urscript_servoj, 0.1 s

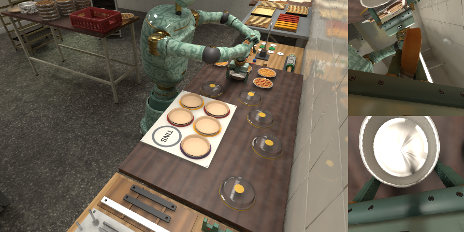R joints 104 7 -103 81 -108 85 -42, 519 31 14, 0 11 -99, 100 -1 0, 110. L joints 88 63 -91 88 -21 76 14, 524 205 159, 1 -100 -1, 77 0 63, 19. Torso joints 245. Base. Camera 699 -1275 790, -33 68 -66, 90 44 0
servoj([1.8215, 0.1221, -1.8019, 1.4067, -1.8918, 1.4887, -0.7341]) # right
rq_move(0) # right
servoj([1.5399, 1.0979, -1.5967, 1.5275, -0.3657, 1.3342, 0.2439]) # left
rq_move(211) # left
set_torso([0.245])
set_base([0.000, 0.000, 0.0000])

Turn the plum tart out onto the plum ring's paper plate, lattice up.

servoj([1.8554, 0.1489, -1.7913, 1.4412, -1.8783, 1.5110, -0.7395]) # right
servoj([1.5086, 1.0990, -1.5464, 1.5301, -0.3913, 1.3373, -0.1225]) # left
rq_move(215) # left
set_torso([0.244])
set_base([0.000, 0.000, -0.0001])
